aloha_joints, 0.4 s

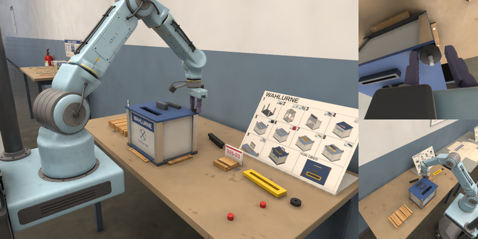R joints -16 38 -12 96 -4 54 -6, 595 75 1010, 1 0 -100, -15 -99 0, 40. Torso joints 587. Camera -97 -738 1297, 58 76 -31, 80 -60 1
[-0.281, 0.665, -0.209, 1.675, -0.075, 0.950, -0.105, 0.56, 0.587]

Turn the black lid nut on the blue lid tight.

[-0.092, 0.625, 0.060, 1.740, -0.282, 0.901, -0.868, 0.56, 0.587]
